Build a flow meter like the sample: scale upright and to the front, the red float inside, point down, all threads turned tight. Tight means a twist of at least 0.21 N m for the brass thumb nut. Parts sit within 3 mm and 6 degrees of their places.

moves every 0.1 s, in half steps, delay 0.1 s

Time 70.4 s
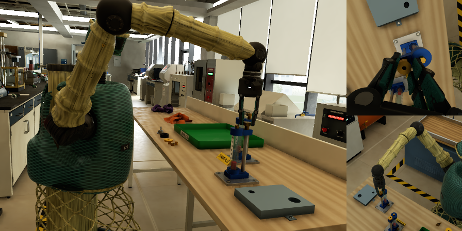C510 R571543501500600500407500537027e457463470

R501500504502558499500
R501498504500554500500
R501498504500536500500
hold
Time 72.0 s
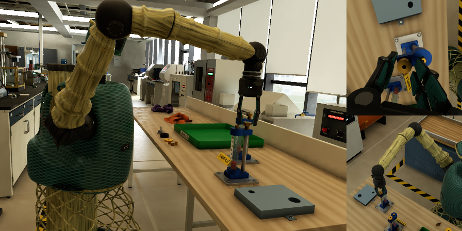C510 R571543501500600500401500515039e457468463

R501500502500496500500
R498498501500500500461
hold
hold
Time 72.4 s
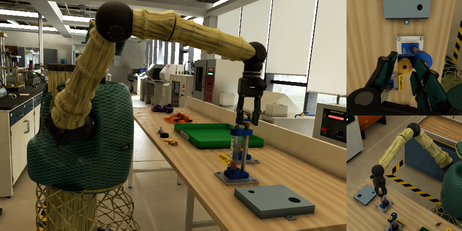C510 R571543501500600500400500502030e458469462

hold
R500500500500502500500
R500500500500518500500
R500500500500536500500
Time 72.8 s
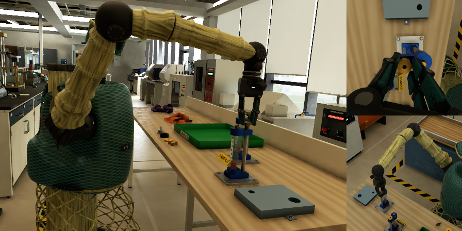C510 R571543501500600500400500504027e458469462

R499500503500546500500
R499500503500546500500
R501500504500530500500
R501500504500514500500
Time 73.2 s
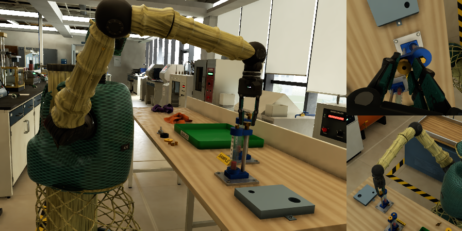C510 R571543501501600500406501533028e457466466

hold
hold
R499500503500500500518
hold
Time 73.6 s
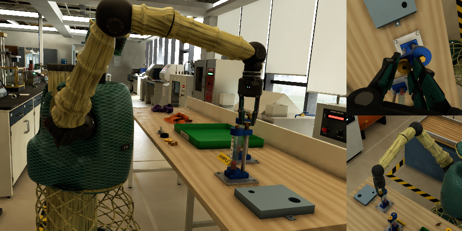C510 R571543501501600500407501537028e457465467

hold
hold
R500496500500500500515
R500486500
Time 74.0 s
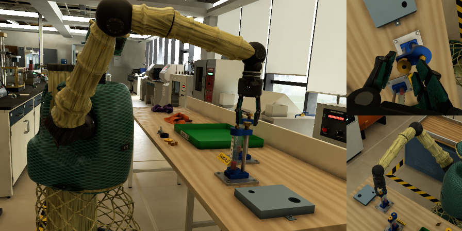C510 R571543501501600500407501536049e457465467

R499470498
R493452493499500496500
R480442482499500491500
R466440468499500484500
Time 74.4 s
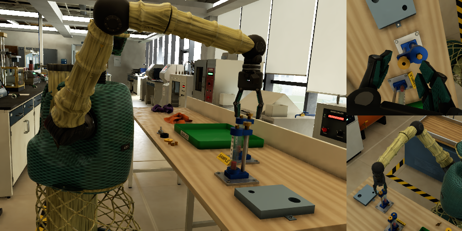C510 R570535500503600499407503537060e455464467

R459444458497500478500
R454448454496500476500
R458456461497500478500
R472468473497500485500
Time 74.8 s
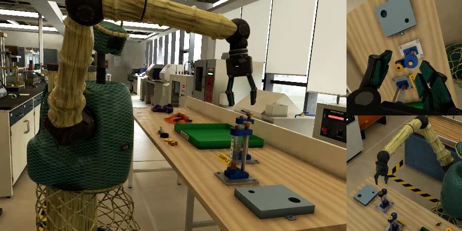C510 R560523490520598497409520536060e433458460

R486482483499500491500
R497494495
hold
hold
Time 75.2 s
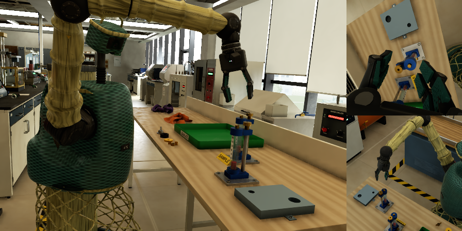C510 R558520488524597497410524536060e428458458

hold
hold
hold
hold
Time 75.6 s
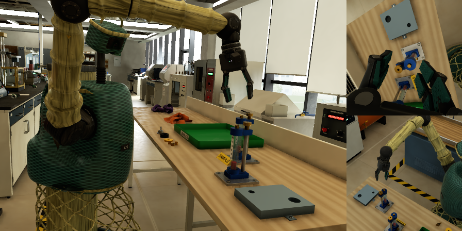C510 R558520488524597497410524536060e428458458

R500498500
hold
hold
hold
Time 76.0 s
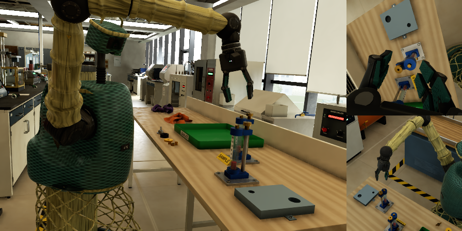C510 R558520488524597497410524536060e428458458

done
